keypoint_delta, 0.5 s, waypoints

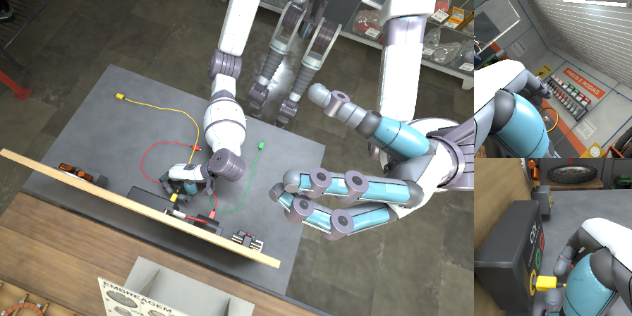R -142 885 172, -30 83 -48, -85 0 53, 10, tips 25 37 133, 26 80 135, 9 54 92. L 97 229 110, -91 -6 40, 37 30 88, 119, tips 21 13 152, 30 -130 154, 6 -130 154. Camera 935, 8 94 34, 100 -8 0

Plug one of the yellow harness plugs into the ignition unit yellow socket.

R504503510497501503504501498t500500500i500500500m500500500 L500499500
